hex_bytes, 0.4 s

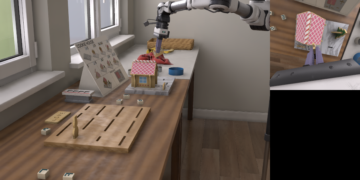R 121 304 1951, -17 99 -4, -20 1 98, 7. Base. Camera 511, 0 26 97, 100 0 0

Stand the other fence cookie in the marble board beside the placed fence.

7487ED81A8BE8AB475EE0800800800
